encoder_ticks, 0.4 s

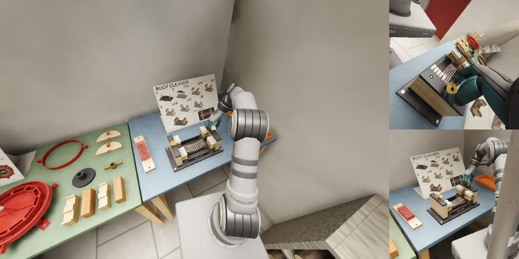R joints 18 33 -5 78 32 92 -131, 463 -72 142, 0 0 -100, -22 98 0, 23, tips 13 21 104, 20 56 105, 5 57 105. Torso joints 507. Base. Camera 17 140 658, 66 -16 -74, -23 -97 0
2253,2419,1993,2940,2411,3097,559,23,13,21,104,20,56,105,5,57,105,507,0,0,2048

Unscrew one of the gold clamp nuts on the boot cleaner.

2184,2551,2080,2726,2087,3330,98,23,13,20,104,20,57,105,5,58,105,507,0,0,2048
